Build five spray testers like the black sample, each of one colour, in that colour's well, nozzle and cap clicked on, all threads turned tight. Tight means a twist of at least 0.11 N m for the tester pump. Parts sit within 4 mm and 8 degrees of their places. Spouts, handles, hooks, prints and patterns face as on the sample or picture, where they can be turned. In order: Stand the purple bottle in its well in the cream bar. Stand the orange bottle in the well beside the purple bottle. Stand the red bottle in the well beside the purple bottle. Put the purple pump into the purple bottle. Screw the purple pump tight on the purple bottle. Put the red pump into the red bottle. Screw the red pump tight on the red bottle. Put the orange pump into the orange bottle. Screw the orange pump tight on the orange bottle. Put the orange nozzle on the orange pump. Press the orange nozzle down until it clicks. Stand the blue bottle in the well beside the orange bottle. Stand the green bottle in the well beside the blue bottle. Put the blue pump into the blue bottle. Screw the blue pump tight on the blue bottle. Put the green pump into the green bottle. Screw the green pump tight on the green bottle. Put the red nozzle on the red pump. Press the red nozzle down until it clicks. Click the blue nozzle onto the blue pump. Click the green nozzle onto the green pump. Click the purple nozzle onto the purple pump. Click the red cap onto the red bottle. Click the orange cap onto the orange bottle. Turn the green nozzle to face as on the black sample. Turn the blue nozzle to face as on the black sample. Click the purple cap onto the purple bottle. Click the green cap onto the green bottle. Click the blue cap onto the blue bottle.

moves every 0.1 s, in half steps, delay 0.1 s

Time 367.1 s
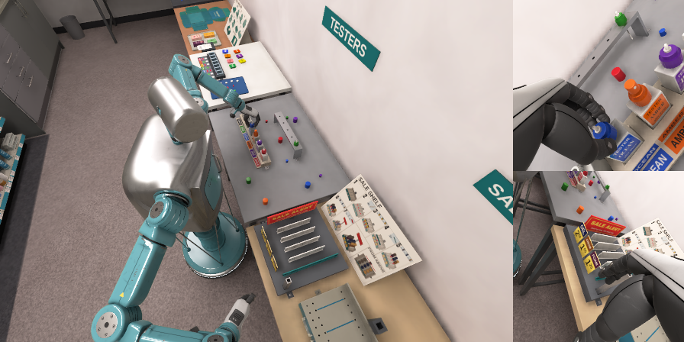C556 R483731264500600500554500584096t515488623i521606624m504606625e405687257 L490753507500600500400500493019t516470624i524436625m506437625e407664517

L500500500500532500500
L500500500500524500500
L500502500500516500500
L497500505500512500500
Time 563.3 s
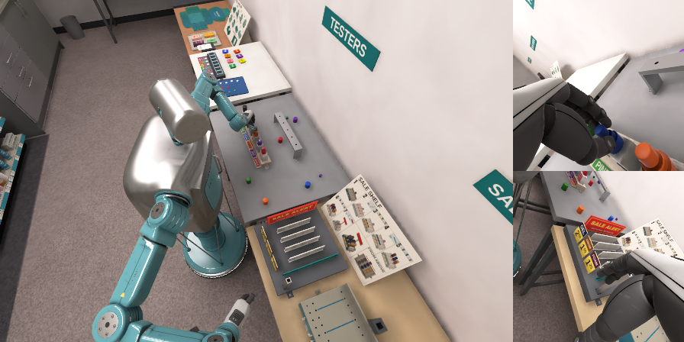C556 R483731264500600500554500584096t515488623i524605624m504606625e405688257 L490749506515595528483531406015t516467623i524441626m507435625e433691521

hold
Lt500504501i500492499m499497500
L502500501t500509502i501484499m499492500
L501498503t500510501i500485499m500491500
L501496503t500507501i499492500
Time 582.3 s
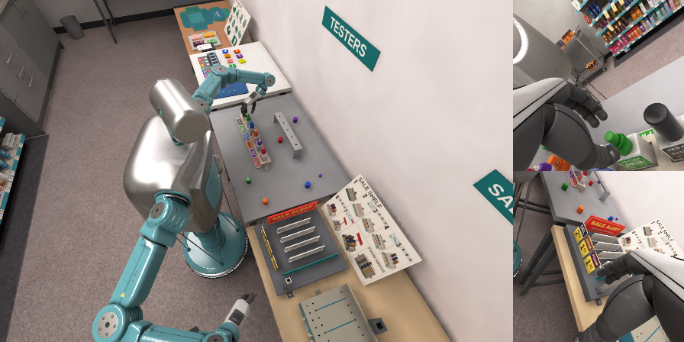C556 R483731264500600500554500584096t515488623i524605624m504606625e405688257 L485744523487598489577517561038t515480624i524427625m507427625e451681520

hold
hold
hold
L514494490500490500500
L529488473500478500500
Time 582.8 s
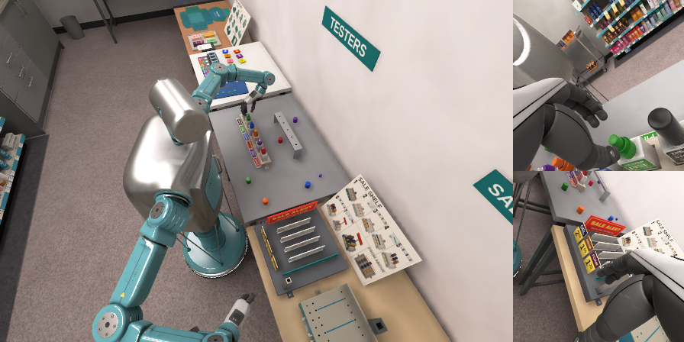C556 R483731264500600500554500584096t515488623i524605624m504606625e405688257 L485743523487598488577518561038t515480624i524427625m507427625e451679521

L546490456501464498500
L562494442501456498500
L571498431501448498500
L576500427503444499500
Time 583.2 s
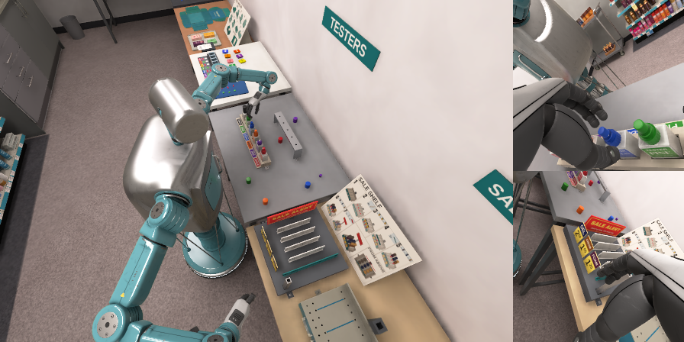C556 R483731264500600500554500584096t515488623i524605624m504606625e405688257 L495741515490599487560517578038t515480624i524427625m507427625e453680520

L578500424503444499500
L578500424501444498500
L578500424501442498500
L578500424501442498500
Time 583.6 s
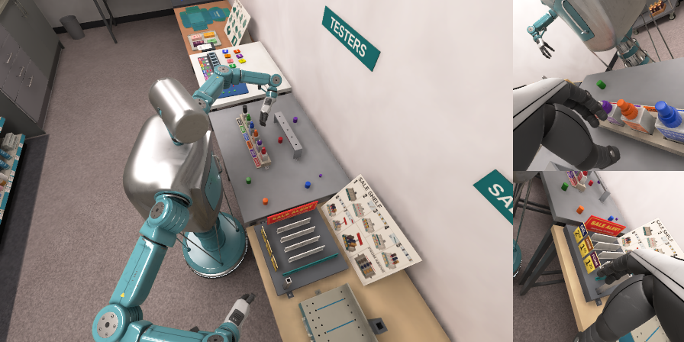C556 R483731264500600500554500584096t515488623i524605624m504606625e405688257 L511741499496599486524515596038t515480624i524427625m507427625e456681519

L579500422503442499500
L581502423503442499500e515498495
L581502423504442498500
L579502422504442498500
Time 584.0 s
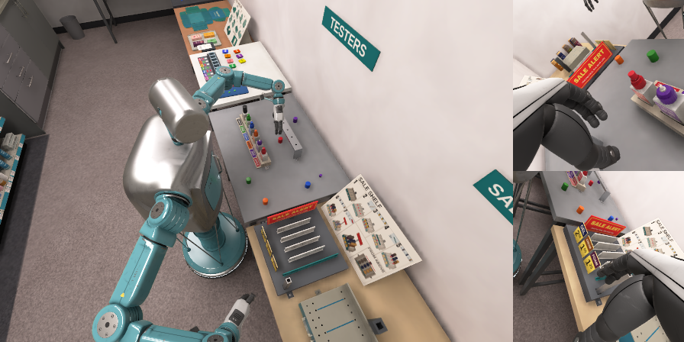C556 R483731264500600500554500584096t515488623i524605624m504606625e405688257 L529741483501599487482513598038t515480624i524427625m507427625e459682518

L578504424503442499500
L581506423503444499500
L581508423503444499500
L579510422503442499500
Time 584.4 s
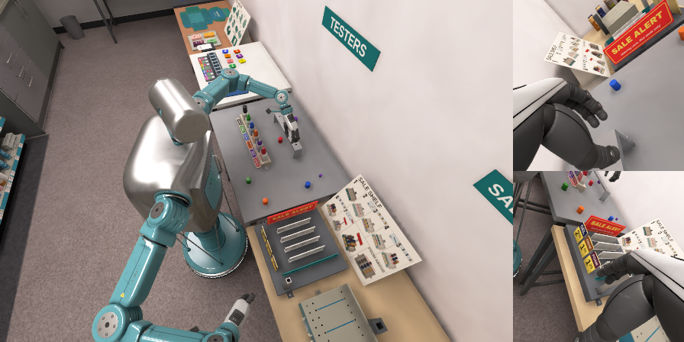C556 R483731264500600500554500584096t515488623i524605624m504606625e405688257 L546742467505600492444510582038t515480624i524427625m507427625e466683515

L579514422503442499500
L579516422501444498500
L581520423501444498500
L580528425503442499500e580524418
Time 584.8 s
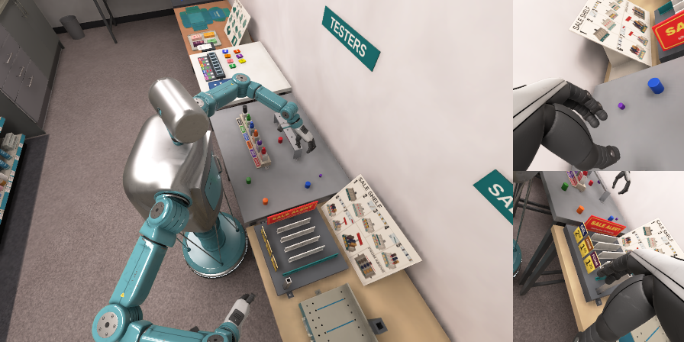C556 R483731264500600500554500584096t515488623i524605624m504606625e405688257 L562744451506600495415508552038t515480624i524427625m507427625e480686506

L576538427503442499500e577530404
L572546434503442499500
L556558448503448499500
L542564463503454499500
